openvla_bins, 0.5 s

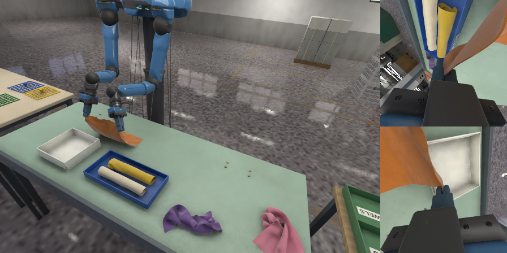R -628 -69 1115, -22 97 10, -34 2 -94, 2. L -389 15 1036, 25 96 -12, 36 3 93, 6. Base. Camera 824, 8 -81 -58

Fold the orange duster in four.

128 128 128 128 128 128 1 128 128 128 128 128 128 0 128 128 128
